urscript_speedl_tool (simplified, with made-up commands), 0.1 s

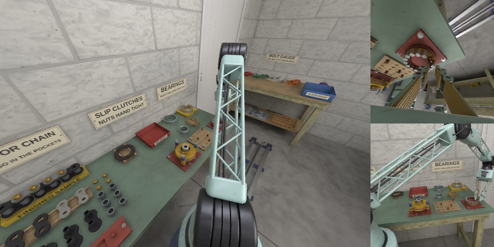R 329 601 852, 5 76 -64, 100 0 8, 21. Base. Camera 670, 0 61 79, 100 0 0

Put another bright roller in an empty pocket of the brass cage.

speedl(in_tool([-0.020, 0.000, -0.026, 0.00, 0.00, 0.00]), a=5)
rq_move(215)
set_base([0.000, 0.000, 0.00])
